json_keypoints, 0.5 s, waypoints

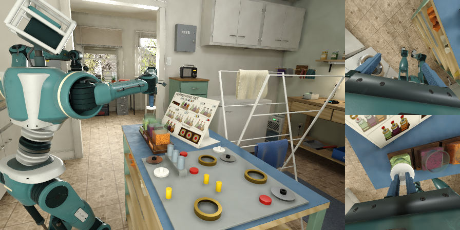R 607 -144 205, 0 0 -100, -65 -76 0, 16. L 352 222 288, 0 0 -100, 0 -100 0, 110. Base. Camera -434 -868 469, 85 46 -25, 48 -88 3
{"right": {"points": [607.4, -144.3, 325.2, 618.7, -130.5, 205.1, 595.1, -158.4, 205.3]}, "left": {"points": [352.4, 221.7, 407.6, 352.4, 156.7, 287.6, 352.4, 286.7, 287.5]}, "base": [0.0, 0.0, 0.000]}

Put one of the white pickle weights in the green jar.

{"right": {"points": [608.1, -138.7, 300.1, 614.4, -130.8, 180.1, 601.4, -146.3, 180.1]}, "left": {"points": [352.2, 221.3, 407.7, 352.2, 156.3, 287.8, 352.2, 286.3, 287.7]}, "base": [0.0, -0.1, 0.000]}
